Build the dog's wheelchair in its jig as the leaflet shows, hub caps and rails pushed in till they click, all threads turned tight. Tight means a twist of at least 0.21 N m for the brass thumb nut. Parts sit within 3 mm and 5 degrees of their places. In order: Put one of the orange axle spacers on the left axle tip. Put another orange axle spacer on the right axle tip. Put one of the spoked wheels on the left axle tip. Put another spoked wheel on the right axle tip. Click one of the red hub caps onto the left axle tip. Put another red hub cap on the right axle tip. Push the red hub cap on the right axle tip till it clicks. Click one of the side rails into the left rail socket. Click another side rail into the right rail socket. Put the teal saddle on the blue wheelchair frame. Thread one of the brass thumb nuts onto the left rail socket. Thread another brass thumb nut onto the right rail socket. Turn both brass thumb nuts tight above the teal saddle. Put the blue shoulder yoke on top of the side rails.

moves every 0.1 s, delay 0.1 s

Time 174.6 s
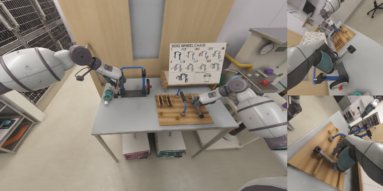C547 R594647366499594534400500495028t522534653i534582654m509582654e638618247 L454608373501595530400502496005t524455653i527429654m511429654e345558285 E497547

L500502502
L500502502500499500500
hold
hold
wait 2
L499501500
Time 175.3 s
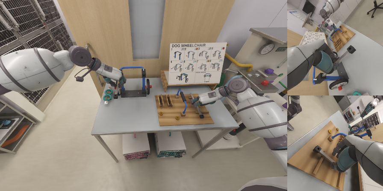C547 R594647366499594534400500495028t522534653i534582654m509582654e638618247 L454608372500595530400502496005t523455653i527429654m511429654e345557284 E497547

L500502497501499500500
L500504495502499500500
L500504493504500500500
L500505492504500500500
L500504494503499500500
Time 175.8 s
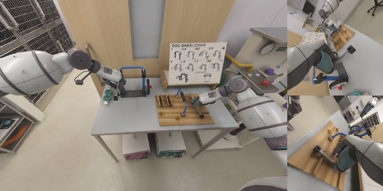C547 R594648366499594534400500495028t522534653i534582654m509582654e638618246 L454610369500594534400501496005t523455653i527429654m511429654e344558281 E497547

L500502496
L500500498
hold
hold
hold
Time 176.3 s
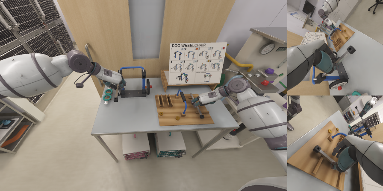C547 R594648366499594534400500495028t522534653i534582654m509582654e638618246 L454610368500593536400501496005t523455653i527429654m511429654e343558280 E497547

R500506502 Lt503475490i502514494m497512494
R500511505 Lt500501500i500500499m500501500
R500514506 Li500499500m501500500
R501511505 Lm501500500
R500507502 Lt500499499i499499500m501500499
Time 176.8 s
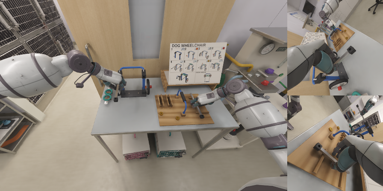C547 R594652368498594534400500495028t522534653i534582654m509582654e637619247 L454610368500593536400501495009t522457653i527428654m511427655e343558280 E497547

Lt500500499i499499500m500499499
Lt501504499i498494500m500496499
Lt500509500i501490500m500492500
Lt500511500i502487500m500490500
Lt499507501i505490501m499493500
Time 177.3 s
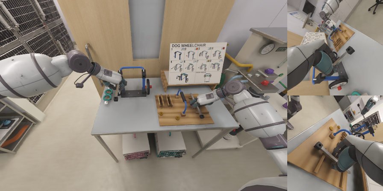C547 R594653368499594534400500495028t522534653i534582654m509582654e637620248 L454610368500593536400502495022t522463652i527422654m510420654e343558280 E497547

Li503495501
Li504500500
hold
Li502501500
hold
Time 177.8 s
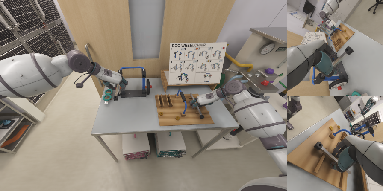C547 R594653368499594534400500495028t522534653i534582654m509582654e637620247 L454610368500593536400502495032t522468653i533416654m509416654e343558280 E497547

hold
hold
hold
hold
hold
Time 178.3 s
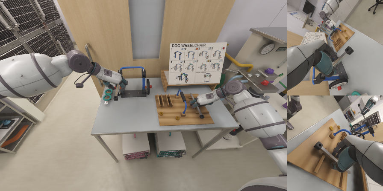C547 R594653368499594534400500495028t522534653i534582654m509582654e637620247 L454610368500593536400502495032t522468653i534415655m509416654e343558280 E497547

hold
hold
hold
hold
hold
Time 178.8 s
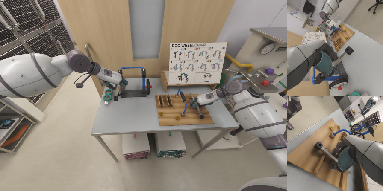C547 R594653368499594534400500495028t522534653i534582654m509582654e637620247 L454610368500593536400502495032t522468653i534415655m509416654e343558280 E497547

hold
hold
Rt500502500i500499500m500499500 L500494498
Rt500505500i500496500m500496500 L500486495
L500478492
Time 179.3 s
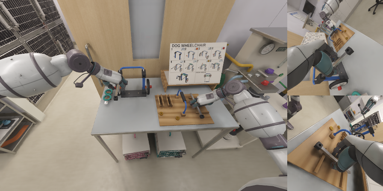C547 R594653368499594534400500495027t522535653i534582654m509582654e637620247 L454609368500593536400502495032t522468653i534415655m509416654e342558279 E497547

Rt500504500i500496500m500496500 L498474490500498500500
Rt500504500i500496500m500496500 L490472486500493500500e490484486
Ri500496500m500496500 L479473482499488500500e484481475
Rt500504500i500496500m500496500 L466479477499485500500
Rt500504500i500496500m500496500 L457486475499484500500
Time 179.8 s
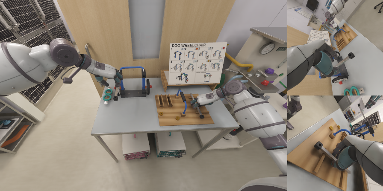C547 R594653368499594534400500495013t522541653i534575654m509575654e636620247 L448595360495593535401501483032t522468653i534415655m509416654e338551273 E497547

Rt499504500i500495500m500496500 L457493481499485501500
R500498500t500499500i500498500m500499500 L462496491499488501500
R501493501t500506498i499498499m500498499 L473499498498491500500
R501486502t501513496i499496498m500495498 L482500501499494500500
R501476501t502519494i498493497m500493496 L491501501
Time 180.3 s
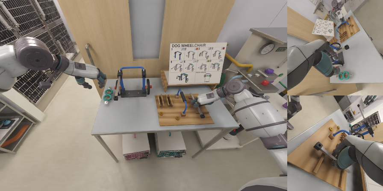C547 R594651368499594534400500495009t522543653i534572654m509573654e637619248 L429592354488594532408501462032t522468653i534416655m509416654e330547254 E497547

R500467500t502516494e504493506
R499455500t502516494i499492497m499492496
R495449500501500501500t501516495m499492497
R481451498 L500500501
R464460496
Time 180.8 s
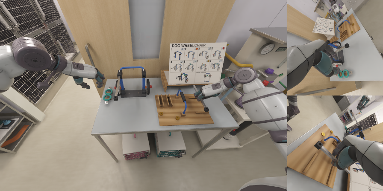C547 R591628368498594535400500495007t522545653i534572654m509572654e640613253 L428592354487594532408501461032t522468653i534416655m509416654e329547252 E497547

R449473495
R441484495501500500500
R438492494e481514519
R439492493e478515521
R439492493e476514523
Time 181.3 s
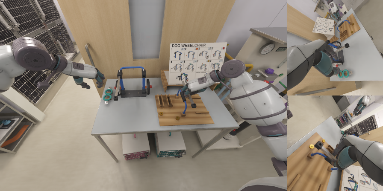C547 R565619365499593536400501495007t522545653i534572654m509572654e636615261 L428592354487594532408500461032t522468653i534416655m509416654e329547252 E497547

R439491494501499501500e474513525
R438491494e472513526
R438492493e469513527
R438491494501500501500e467511528
R439492493e464511528
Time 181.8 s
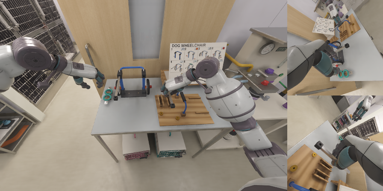C547 R532614362499593536400501495007t522545653i534572654m509572654e621622274 L428592354487594532408500461032t522468653i534416655m509416654e329547252 E497547

R440492493e462510528
R443492494e461508527
R450492496501499500500
R460494499
R475496505501500501500
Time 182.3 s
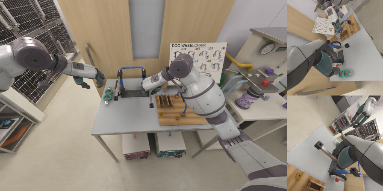C547 R503611359499593537400501494007t522545653i534572654m509572654e602626289 L428592354487594532408500461032t522468653i534416655m509416654e329547252 E497547

R488498510
R497500508
hold
hold
Rt502516495m499491496
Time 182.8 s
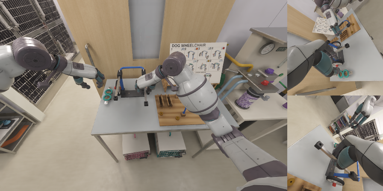C547 R498610362498593538400500495007t522545653i534572654m509572654e596626294 L428592354487594532408500461032t522468653i534416655m509416654e329547252 E497547

hold
hold
hold
R501499501
R501498503499500501500
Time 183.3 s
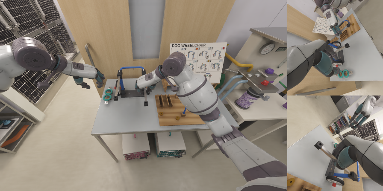C547 R498610362498592538400500495007t522545653i534572654m509572654e597626293 L428592354487594532408500461032t522468653i534416655m509416654e329547252 E497547

R500497505
R500498506499500502500
R500498506499499502500
R500498506498499502500
R500497506
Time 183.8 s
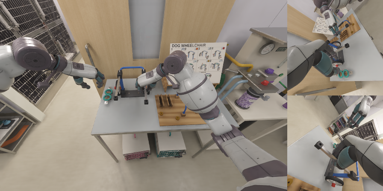C547 R498609364495593536400497494007t522545653i534572654m509572654e596626294 L428592354487594532408500461032t522468653i534416655m509416654e329547252 E497547

R500499505
R500499505
R500499505
R500500506
R499501506
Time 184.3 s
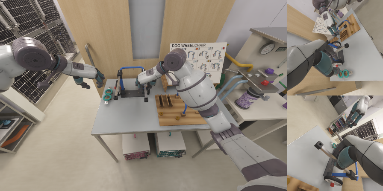C547 R498608367494593535400496494007t522545653i534572654m509572654e595624296 L428592354487594532408500461032t522468653i534416655m509416654e329547252 E497547

R500500504
R500499502
R500500500
hold
hold
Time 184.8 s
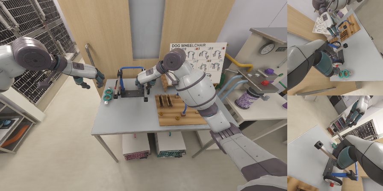C547 R498608368494593535400496494007t522545653i534572654m509572654e595624297 L428592354487594532408501461032t522468653i534416655m509416654e329547252 E497547

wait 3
R500500500
R500500498
R501500497
R501500496
R500500496
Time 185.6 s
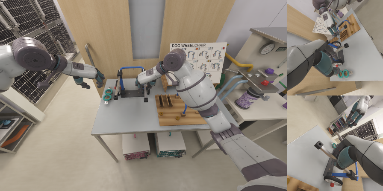C547 R498608367494593535400496494007t522545653i534572654m509572654e595624296 L428592354487594532408501461032t522468653i534416655m509416654e329547252 E497547

R500499498499500500500
R500499500498500500500
R500498502498499499500
R500499502498499499500
R500499502
